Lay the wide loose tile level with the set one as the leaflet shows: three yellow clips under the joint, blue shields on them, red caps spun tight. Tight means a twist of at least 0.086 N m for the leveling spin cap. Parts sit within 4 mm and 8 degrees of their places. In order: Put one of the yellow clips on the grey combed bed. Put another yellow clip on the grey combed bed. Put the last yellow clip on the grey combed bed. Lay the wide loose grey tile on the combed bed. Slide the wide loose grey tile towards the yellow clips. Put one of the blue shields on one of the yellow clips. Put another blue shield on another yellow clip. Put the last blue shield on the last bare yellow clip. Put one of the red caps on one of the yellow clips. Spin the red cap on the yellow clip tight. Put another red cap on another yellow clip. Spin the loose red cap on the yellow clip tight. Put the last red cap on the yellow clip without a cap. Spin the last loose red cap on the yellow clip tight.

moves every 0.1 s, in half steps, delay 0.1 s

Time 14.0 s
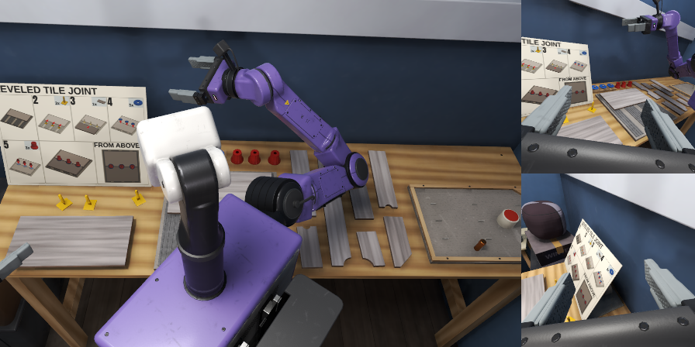C551 R464664453413529540535479591094e569707421 L388691359555507583584497445094e390648246

hold
B497500502
B489500506
B477500513
B465499520
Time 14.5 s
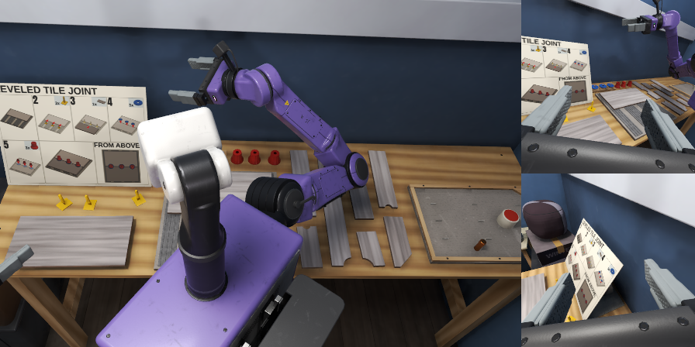C551 R464664451413530539534479592094e570707420 L389692357554507584584497446094e392648244

B454499527
R505496494 L505496494 B445498531
B438498534
B432498538
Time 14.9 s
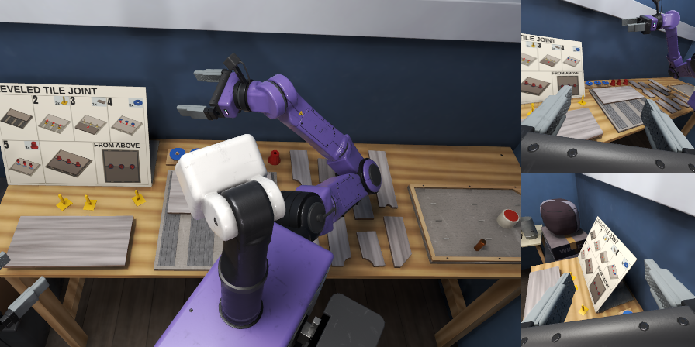C551 R470664438410529533527479594094e577707416 L403691337547507588588497453094e411648228

B429498539
B427497541
B428497541
L500500500 B431497539
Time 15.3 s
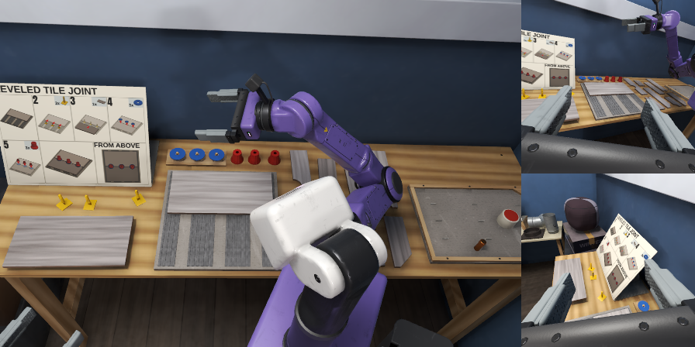C551 R481664419407529522517479596094e589707409 L425691312537507593593497463094e445648205

B437498534
B444498531
B452499525
B462499521
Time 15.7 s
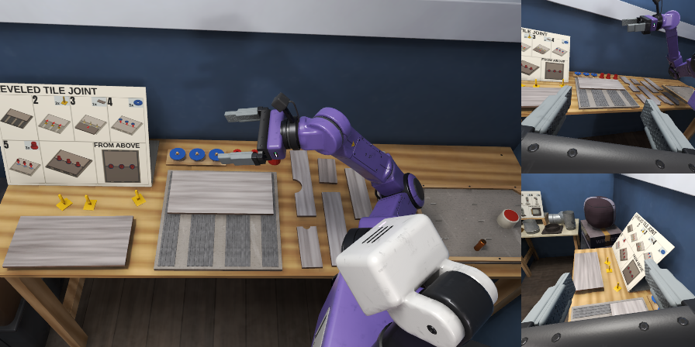C551 R492663403405529513507479598094e601707404 L447691292528507596596497472094e479648186

B474499514
R497502503 L496502505 B486500508
B496500499
B502500491
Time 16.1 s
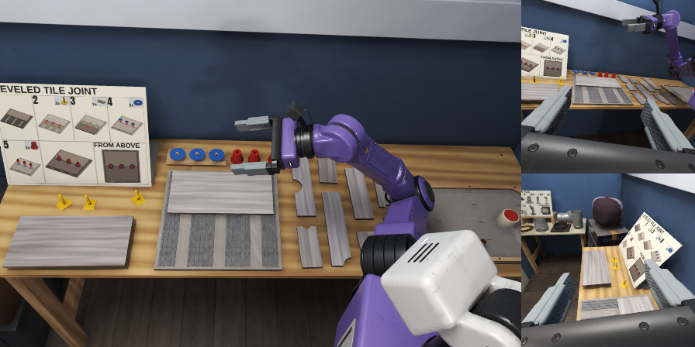C551 R498663398405529510504479598094e607707402 L456691285525507597597498476094e494648179

B505500482
L500500500 B507500473
B509499463
R502500501 L502500501 B511499454
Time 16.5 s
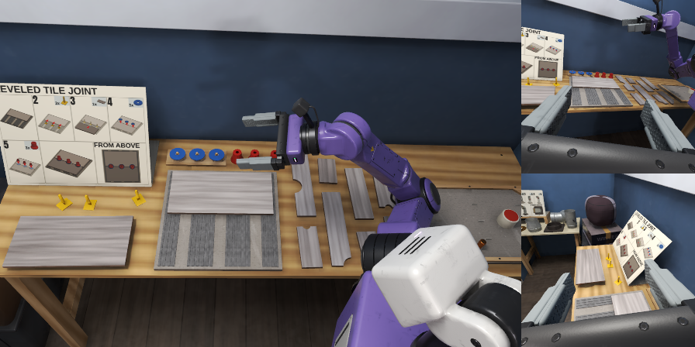C551 R502664403406529515509479597094e611707401 L454691292530507595595497470094e488648183

B513499445
L499500504 B515499439
R500500503 B516499431
R503500503 L500500503 B517499425
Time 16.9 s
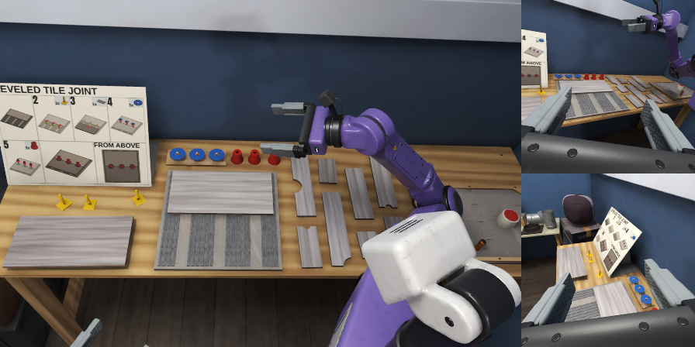C551 R517664415409529530525479595094e624707396 L453691313545507589589497455094e470648199

B518498420
B519498417
B520498414
B520498413
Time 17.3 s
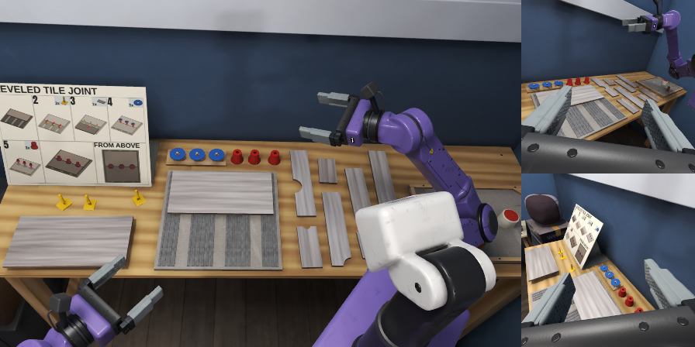C551 R543664427418529550545479587094e642708385 L457691343564507577577497436094e448648226

B521498412
B520498413
B520498414
B519498416
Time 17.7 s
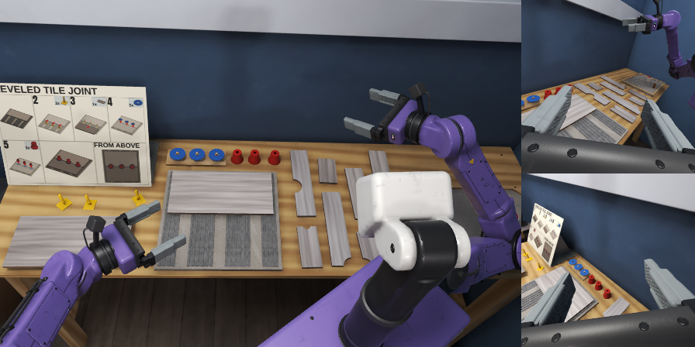C551 R572664434433529568565479573094e657708369 L468691373581507559559497419094e431648262

B518498420
B517498425
B516498431
B515499437
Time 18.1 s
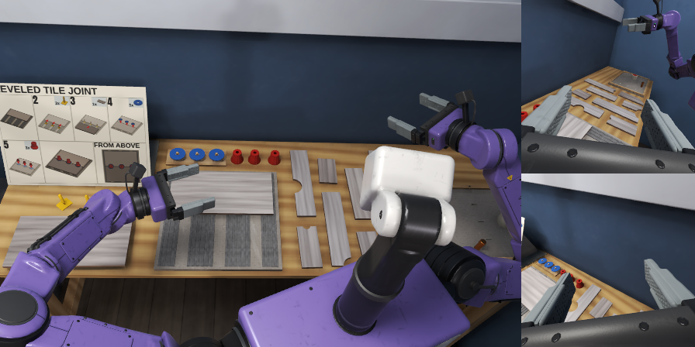C551 R599664433449529581580479557094e668708350 L484691397592507540540497408094e424648297

B512499445
R498500499 B510499453
B509499461
R497498497 L498498496 B507499469
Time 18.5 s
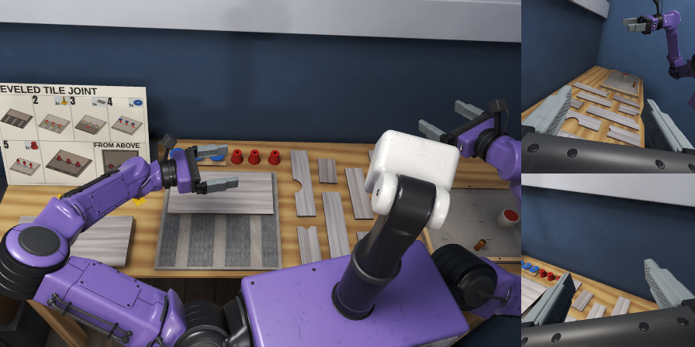C551 R617664430462529588587479545094e673708337 L498691411596507526526497404094e424648323

B504499479
B502499489
R496498499 L497498497
hold
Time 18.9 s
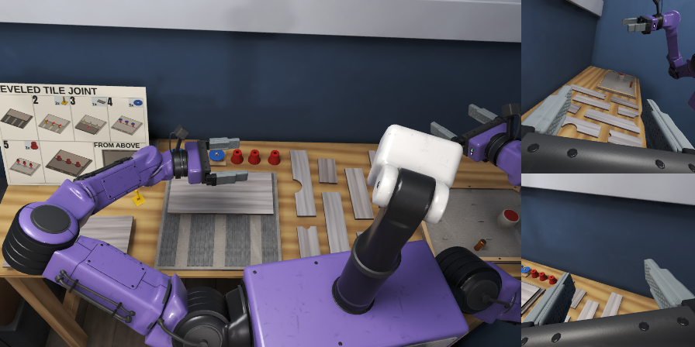C551 R622664428466529590589479540094e675708331 L502691415598507521521497402094e425648333

R499500502
hold
L500500500
hold
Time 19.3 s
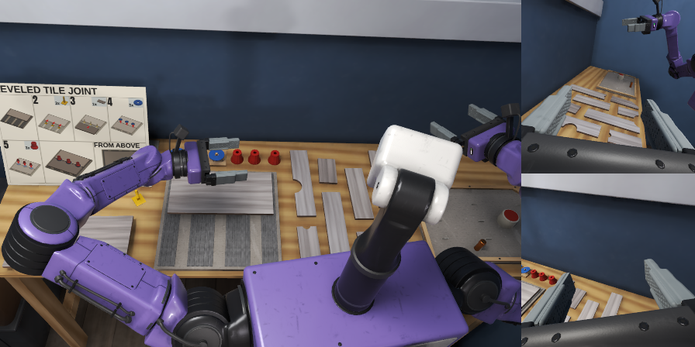C551 R622664428466529590589479540094e675707331 L502691415598507521521497402094e425648333

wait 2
B500500500
L499500502500498500500
L497502510499494502500
L490506523496486502500
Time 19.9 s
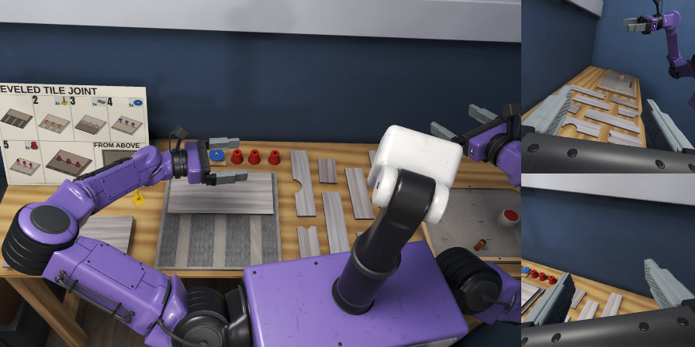C551 R622664428467529590589479540094e675707331 L502691415597507521522497402094e425648333

L482514540493476502500
L472522557489466504500e492512493
L458530570486454507500e489516491
L442540582482444508500e488518487
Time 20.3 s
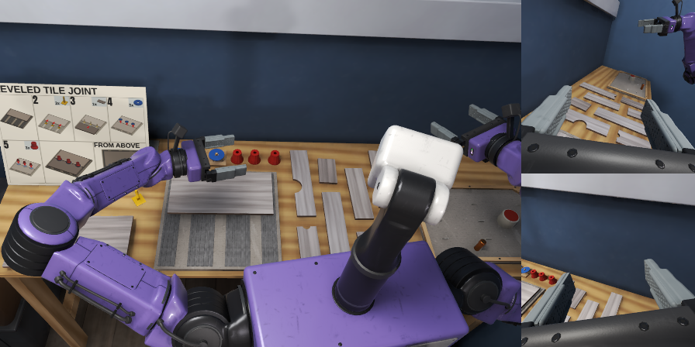C551 R622664428467529590589479540094e675707331 L500693421594509533533494406094e424649333

L424550588480436511500e486518483
L406564588474428515500e487520484
L389576583470424516500e486522483
L372588572463420518500e486522480
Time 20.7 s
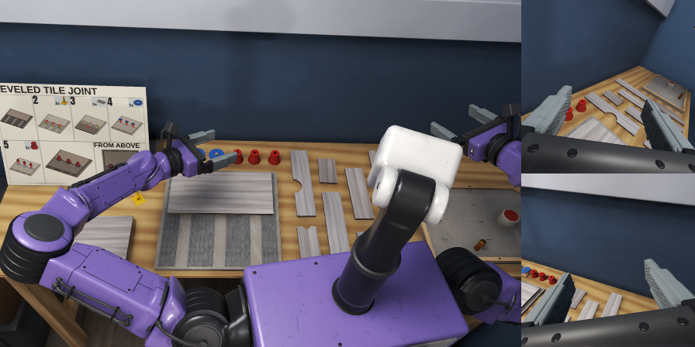C551 R622664428466529590589479540094e675707331 L488701434578520560563487423094e423651331

L358598555459418520500e486524480
L348606533455418522500
L345608509452420522500
L347610484451422524500e487524481
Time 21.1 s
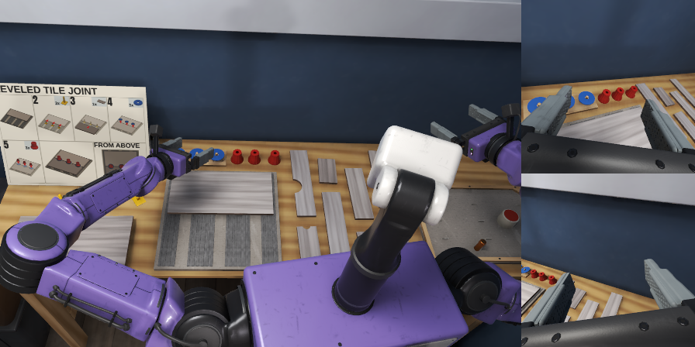C551 R622664428466529590589479540094e675707331 L467716443545541580589482459094e421655328

L354606464449426522500e486528480
L365600445448432521500e486532480
L381592432449440517500e489526482
L401578425451448514500e492520485
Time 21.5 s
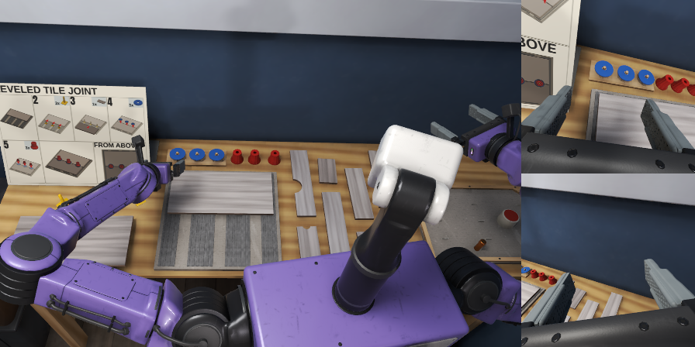C551 R622664428466529590589479540094e675707331 L445732438508565576599488499094e419658325

L419566425456454512500e494518489
L435554431462462510500
L453542441469470508500
L467528456478480505500e498504496
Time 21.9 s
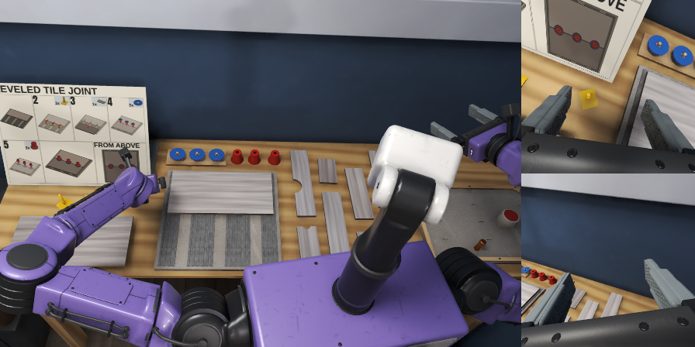C551 R622664428466529590589479540094e675707331 L433742427488580559597496525094e417662323

L481516473
L490508487493494502500
hold
hold
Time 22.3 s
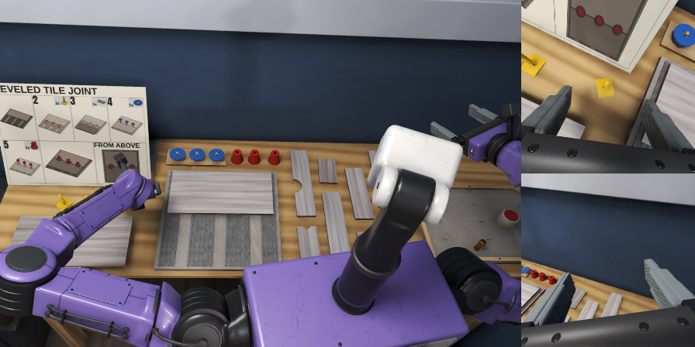C551 R622664428466529590589479540094e675707331 L430745423483584552595500531094e417662322

hold
L498508506500498500467
L492518512498498499460
L488534524498496499460
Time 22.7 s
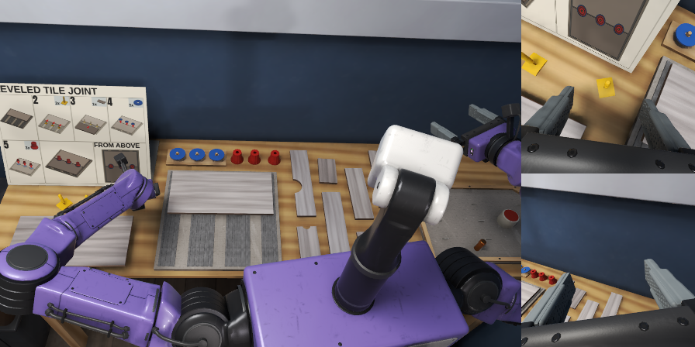C551 R622664428466529590589479540094e675707331 L429745423482584552595500532073e417662322

L484546531500496500466
L486550535
L488546529
L493532520
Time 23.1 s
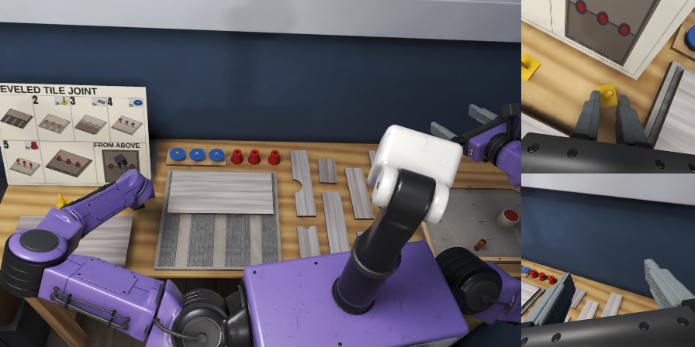C551 R622664428467529590589479540094e675707331 L427752428481584551594500534024e419662329

hold
hold
L500500500500500500476
L500500500
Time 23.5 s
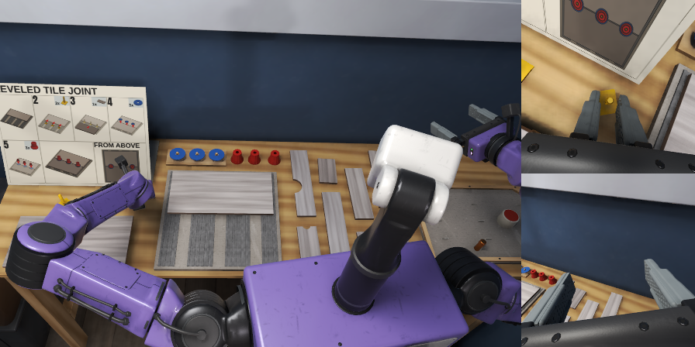C551 R622664428467529590589479540094e675707331 L427755430481584551594500534023e419663333

hold
hold
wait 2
L504466498500502500500
L515436497500504500500
